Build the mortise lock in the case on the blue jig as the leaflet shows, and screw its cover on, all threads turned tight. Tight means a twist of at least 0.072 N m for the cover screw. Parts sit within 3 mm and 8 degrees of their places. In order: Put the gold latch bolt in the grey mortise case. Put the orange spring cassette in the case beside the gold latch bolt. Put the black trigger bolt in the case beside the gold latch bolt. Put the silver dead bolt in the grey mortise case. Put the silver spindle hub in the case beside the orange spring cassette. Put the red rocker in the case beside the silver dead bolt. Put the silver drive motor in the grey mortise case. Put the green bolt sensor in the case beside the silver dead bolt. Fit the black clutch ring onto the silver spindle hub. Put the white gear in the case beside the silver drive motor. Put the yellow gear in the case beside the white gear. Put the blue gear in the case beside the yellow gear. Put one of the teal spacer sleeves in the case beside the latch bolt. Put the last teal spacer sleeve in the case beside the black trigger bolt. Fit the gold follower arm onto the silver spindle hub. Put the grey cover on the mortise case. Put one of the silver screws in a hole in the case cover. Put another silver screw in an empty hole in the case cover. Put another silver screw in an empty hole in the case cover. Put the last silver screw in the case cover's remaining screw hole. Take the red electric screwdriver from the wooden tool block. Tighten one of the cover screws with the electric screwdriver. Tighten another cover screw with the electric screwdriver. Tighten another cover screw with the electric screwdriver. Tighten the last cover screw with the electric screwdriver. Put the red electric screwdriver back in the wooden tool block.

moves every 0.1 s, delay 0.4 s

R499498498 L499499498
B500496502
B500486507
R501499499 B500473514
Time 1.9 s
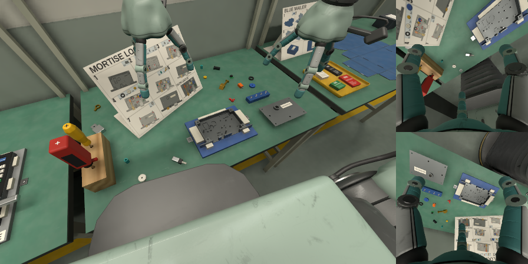C555 R561558343500600500405500470142t500418647i571541647m429541647e603483288 L472554338500600500595500530142t500582647i571459647m429459647e414506298

B500460521
B501450525
B501444528
B501443528
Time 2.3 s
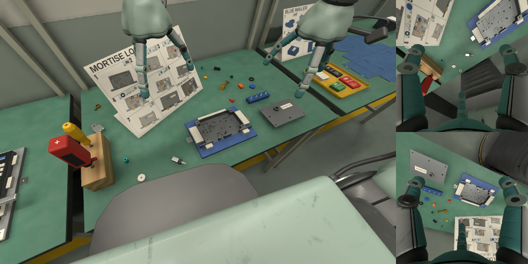C555 R561557343500600500405500470142t500418647i571541647m429541647e606483289 L472554338501600500595499530142t500582647i571459647m429459647e417506299

B501446527
B501454524
B500465519
B500479511
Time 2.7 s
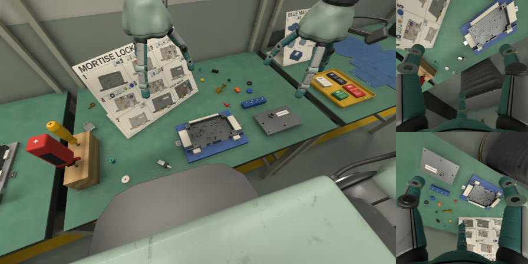C555 R561558343499600500405499470142t500418647i571541647m429541647e603483288 L472554338500600500595500530142t500582647i571459647m429459647e414506298

L496498497
R496497497
hold
hold
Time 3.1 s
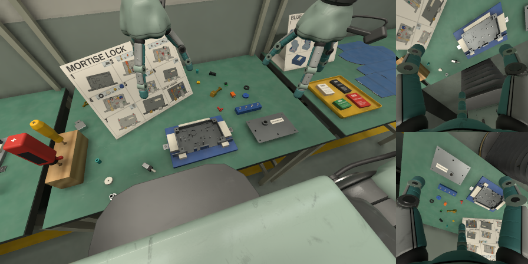C555 R560558342499600499405499470142t500418647i571541647m429541647e600483287 L471554338500600500595500530142t500582647i571459647m429459647e411506297

hold
hold
hold
hold
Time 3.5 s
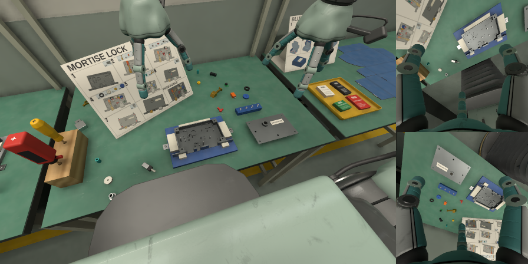C555 R561558343500600500405500470142t500418647i571541647m429541647e604483288 L471554338500600500595500530142t500582647i571459647m429459647e415506298

hold
R499498498
R502499499500501500500
R506499500501502501500
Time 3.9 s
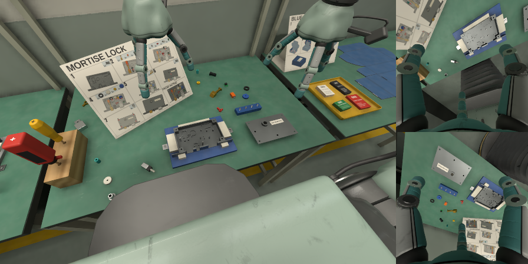C555 R561558343499600500405499470142t500418647i571541647m429541647e603483288 L472554338500600500595500530142t500582647i571459647m429459647e414506298

R510498500501504502500
R514497501502506504500
R519497501502509505500
R524498502503511506500
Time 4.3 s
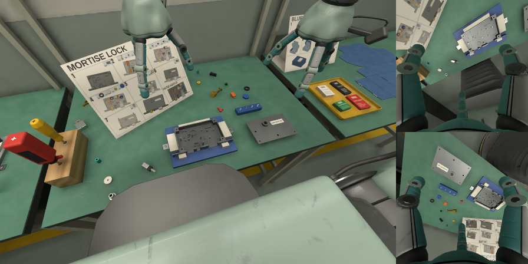C555 R562558343500600500404500471142t500418647i571541647m429541647e604483288 L472554338500600500595500530142t500582647i571459647m429459647e415506298

R529501502503513507500
R533503502503514509500
R536507502503515510500e533532483
R537511501502516512500e535538483
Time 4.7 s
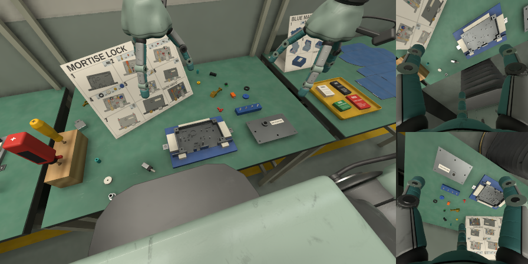C555 R565558344496600501403496477142t500418647i571541647m429541647e607485286 L472554338500600500595500530142t500582647i571459647m429459647e415506298

R536516501501517513500e536545485
R534522502500517514500e535551488
R529528503499516515500e533555490
R523534505498515516500e529559496
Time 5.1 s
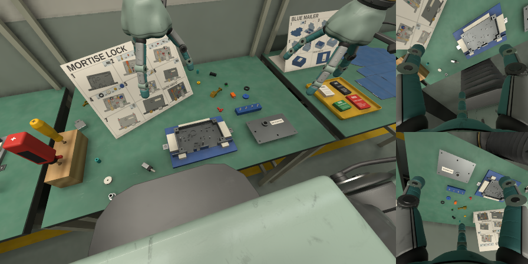C555 R575559345487599506401488490142t500418647i571541647m429541647e615491280 L472554338500600500595500530142t500582647i571459647m429459647e415506298

R515539507497514517500e525564502
R506543510496512517500e521568508
R496546513495510517500e515570517
R485547516494507516500e509571524
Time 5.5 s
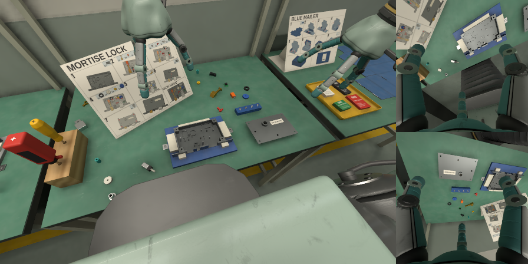C555 R585567346472595509405471509142t500418647i571541647m429541647e628510275 L471554338500600500595500530142t500582647i571459647m429459647e414506298

R473547519493504514500e502568533
R462545522493501513500e494564541
R451540525493498511500e487560548
R444535527493496509500e479552553 Le502500501
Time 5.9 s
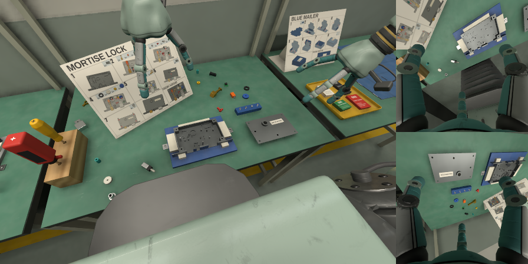C555 R587578349458590510412457521142t500418647i571541647m429541647e633524276 L471554338500600500595500530142t500582647i571459647m429459647e414506298

R437529527494494506500e472544558
R432522527495493503500e466532561 L500499498
R429515526496491500500e461521562
R430509525497491496500e457511561
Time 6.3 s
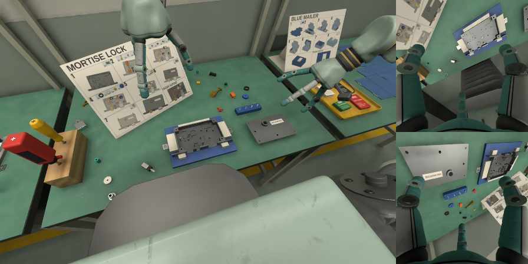C555 R574593357445583502420446526142t500418647i571541647m429541647e631548289 L471554338500600500595500530142t500582647i571459647m429459647e414506298

R433504524498491493500e454501559
R439500524499493489500e451492557
R446498524500494486500e449484554
R454494524501496483500e449477549
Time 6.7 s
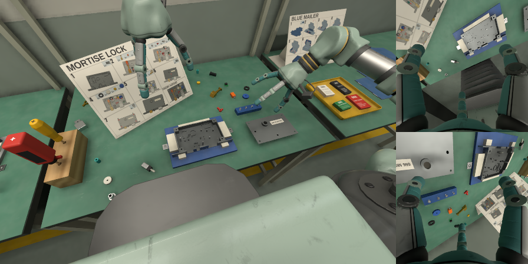C555 R554599365443582493419446522142t500418647i571541647m429541647e621556307 L472554338500600500595500530142t500582647i571459647m429459647e414506297

R461491523503498481500e450473543
R468487523504499481500e452469536 Le502501502
R474483522506500481500e454466531
R479481521506501481500e457465525
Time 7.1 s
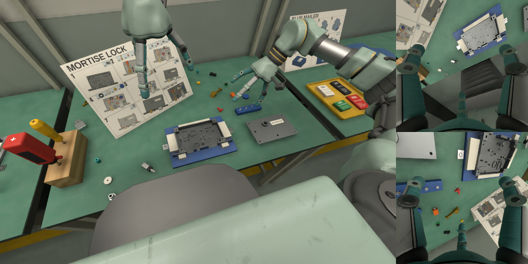C555 R539600371452587488413454517142t500418647i571541647m429541647e611554319 L472554338500600500595500530142t500582647i571459647m429459647e415506297

R484480520507502482500e460468521
R487479518508502484500e465469516
R490479516507502486500e469472512
R493481514507502488500e473474509
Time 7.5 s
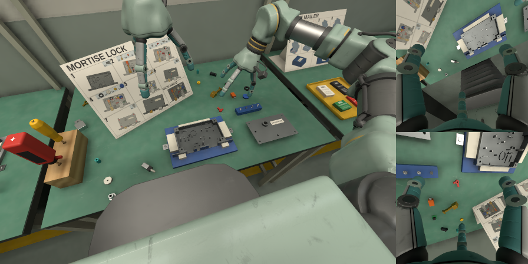C555 R530597378470595491405471514142t500418647i571541647m429541647e597546330 L472554338500600500595500530142t500582647i571459647m429459647e415505297

R495483511506502490500
R496486508505502492500
R498489505
R499493502502501497500
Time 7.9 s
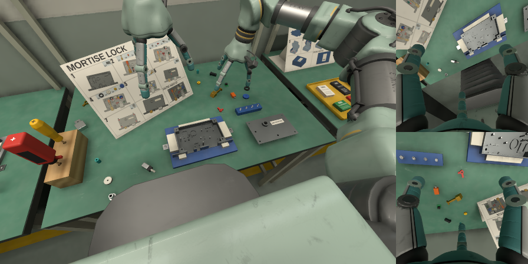C555 R526592384486599499402486515142t500418647i571541647m429541647e587536335 L472554338500600500595500530142t500582647i571459647m429459647e415506297

hold
hold
hold
hold
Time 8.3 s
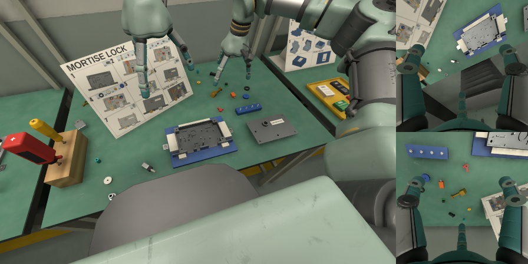C555 R526588387494600504402493516142t500418647i571541647m429541647e582530337 L472554338500600500595500530142t500582647i571459647m429459647e415506297

hold
R498497497
hold
R498496497
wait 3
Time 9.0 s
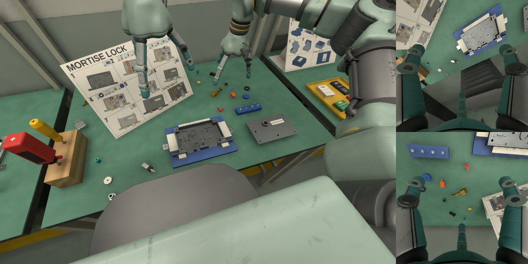C555 R526588387494600504402494516142t500418647i571541647m429541647e581530337 L472554338500600500595500530142t500582647i571459647m429459647e415506297

Rt500501500i499500500m501500500 L498499498
R499500499t500509500i492496500m508496500 L495501495
R498502500t500512500i490494500m510494500 L488504491500501500500
R496507502t500511500i491494500m509494500 L474510482500506500500
R494511504t500508499i491495499m509495499 L458516472500513500500
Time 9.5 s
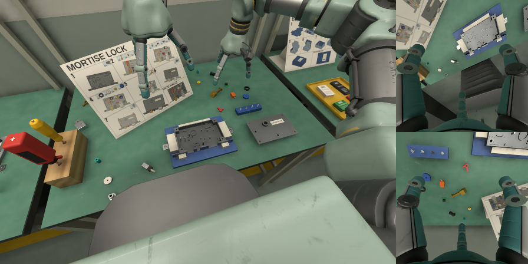C555 R525587387494600504402494516142t500418647i571541647m429541647e581529337 L472554338500600500595500530142t500582647i571459647m429459647e415506297

R493514506t500506500i491495500m509495500 L445522463500520500500
R492516508t500505500i491495500m509495500 L437526458500525500500
R492516509t500506500i490494500m510494500 L433528455500527500500
R492517508t500507500i490494500m510494500 L433528454500529500500
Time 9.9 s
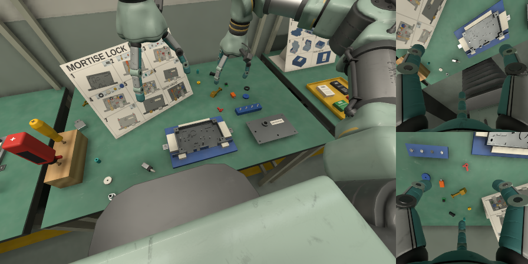C555 R525589387494600504402494516122t500431647i560534647m440534647e581530337 L468556335500600500596500528142t500582647i571459647m429459647e412506296

R493517508t500508500i490494500m510494500 L433528453499529500500
R493517508t500508500i490494500m510494500 L433528453499530500500
R493518508t500508500i490494500m510494500 L432529453499530500500
R492518509t500508500i490494500m510494500 L432528454500530500500
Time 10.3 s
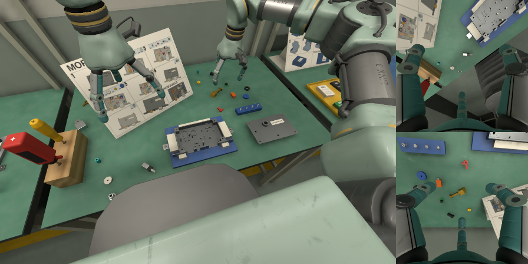C555 R523594390494600504402494516096t500440647i547527647m453527647e577533339 L448564322500600501600500500142t500582647i571459647m429459647e389512285

R492517509t500508500i489494500m511494500 L432529454500530500500
R493517508t500512500i490494500m510494500 L433528454500529500500
R493517508t500512500i495497500m505497500 L434528454500529500500
R493518508t500512500i496498500m504498500 L436528455500528500500
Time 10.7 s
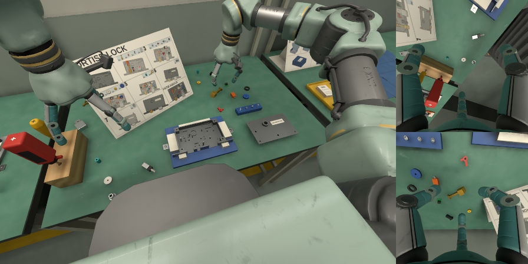C555 R521599393494600504402494516074t500449647i536521647m464521647e575536340 L431572310500600500596500473142t500582647i571459647m429459647e375516272

R493518508501500499500t500503499i498499499m502499499 L442527459499522501500
R493518508t500508498i487493496m513493496 L451525465499515501500
R494519508t500504500i499500500m501500500 L466519475
R495519508i502501501m498501501 L480514485
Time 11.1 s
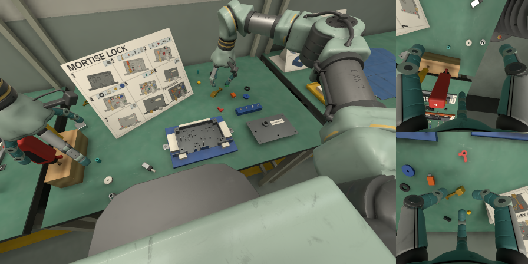C555 R519605396494600504402494516049t500464647i526515647m474515647e570540342 L408582295501600501582500443142t500582647i571459647m429459647e359526245

R495519508t500501500i502501500m498501500 L491507493
R495519507t500502500i503501500m497501500 L497503497500501500500
R496518506
R497518504i502501501m498501501
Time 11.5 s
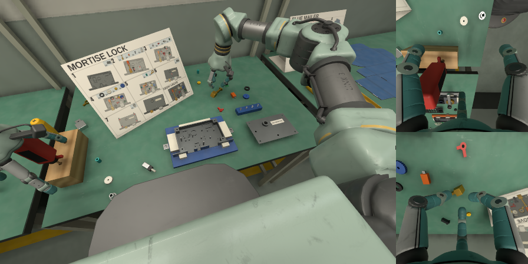C555 R516611399495600504401495516039t500470646i522513646m478513646e566544344 L396589287500600500574500433142t500582647i571459647m429459647e355532230

R498515503
R498513501
R499511500
R500507500
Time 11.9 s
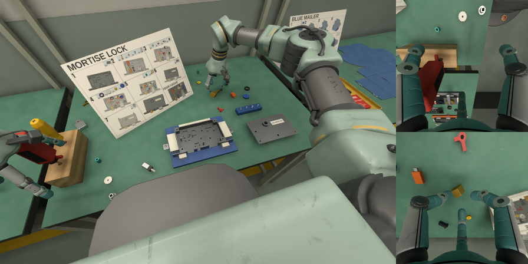C555 R515617401495600504401495516040t500471646i524514646m476514646e563547344 L395590286500600500574500432142t500582647i571459647m429459647e354533228

R501504499
R501502499
hold
hold
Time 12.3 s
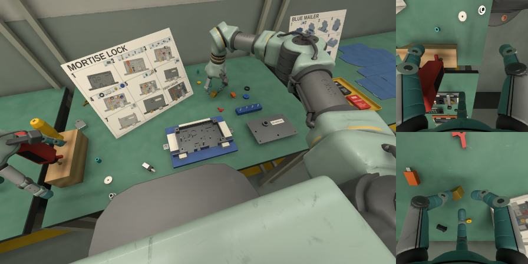C555 R514621402495600504401495516041t500472646i525514647m475514647e561550344 L395590286501600500574500432142t500582647i571459647m429459647e354533228

hold
hold
hold
hold
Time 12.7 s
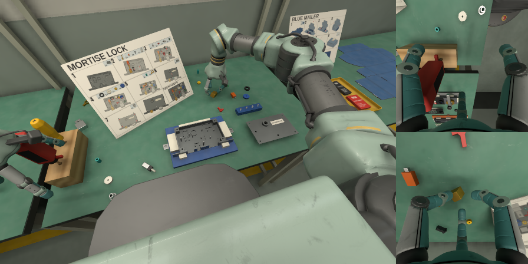C555 R514622402495600505401495516041t500472646i525514647m475514647e561551344 L395590286501600500574500432142t500582647i571459647m429459647e354533228

R503499499 L502498499
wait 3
L501498499
hold
hold
Rt500504500i506504500m504498500
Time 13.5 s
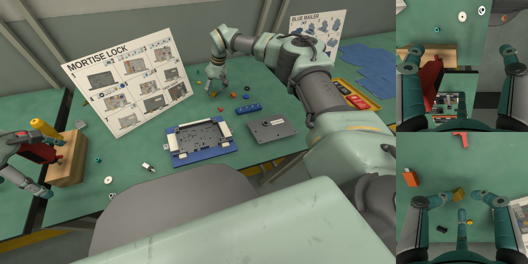C555 R515622402495600505401495516041t500472646i525514647m475514647e561551344 L395590286501600500574500432142t500582647i571459647m429459647e354533228

hold
Ri505503500
hold
hold
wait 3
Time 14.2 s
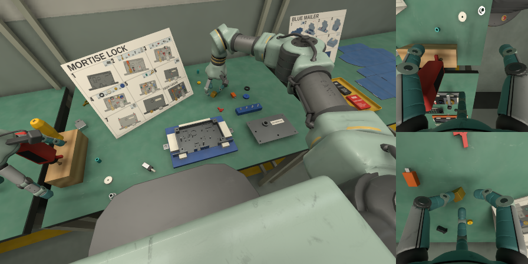C555 R515622402495600505401495516040t500475646i530518647m479512647e561551344 L395590286501600500574500432142t500582647i571459647m429459647e354533228

hold
R503502500500502500500
R505505500500503500500
R505511500500504500500
R504514500500504501500
R503513500
R502510499
R501506499
hold
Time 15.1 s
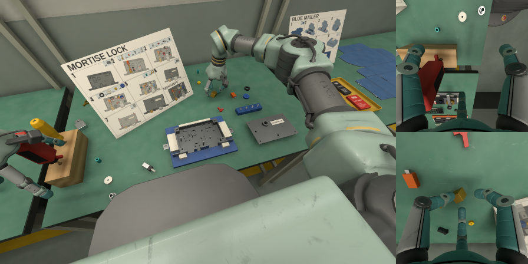C555 R515623402495600505402495518040t500476646i531518647m479512647e561552344 L395590286501600500574500432142t500582647i571459647m429459647e354533228

hold
hold
hold
Rt500505500m505497500
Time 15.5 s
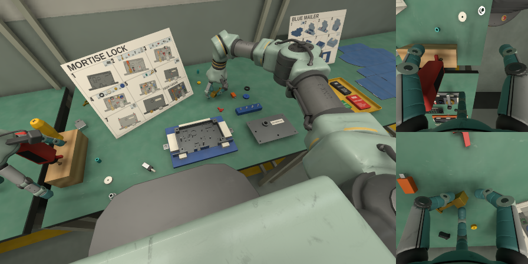C555 R516627403495600505402494521040t500476646i531518647m479512647e561554344 L395590286501600500574500432142t500582647i571459647m429459647e354533228

hold
Rm504498500
Rt500504500m504497499
Rt500506500m506496499
Rt500508500m507495498
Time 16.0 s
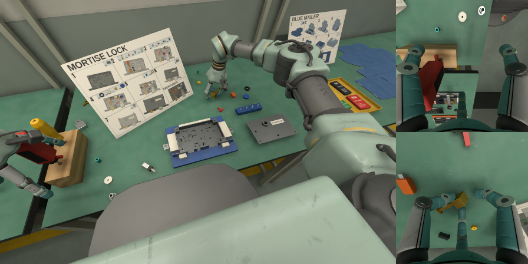C555 R516628403495600505402494521037t500478646i531518647m481511647e561554344 L395590286501600500574500432142t500582647i571459647m429459647e354533228

Rt500508499m508493497
Rt500508497m508491495
Rt500507495m508488493
hold
hold
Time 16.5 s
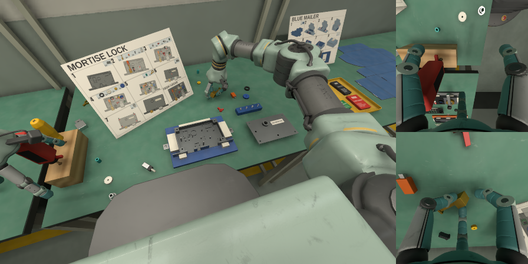C555 R516627403495600505402494521034t500481648i531518647m483512648e561554344 L395590286500600500574500432142t500582647i571459647m429459647e354533228

hold
hold
R501497499
R501495499
R501489499
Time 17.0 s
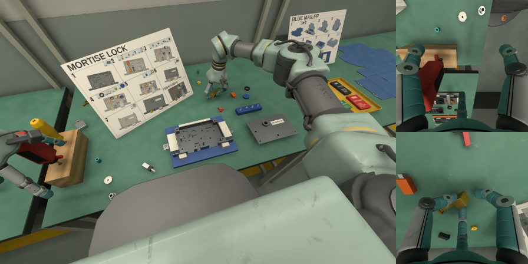C555 R516628403495600505402494521034t500480647i531518647m483511646e561554344 L395590286501600500574500432142t500582647i571459647m429459647e354533228

R501482497
R499471492500495500500
R496462484499490500500
R490461467499483501500
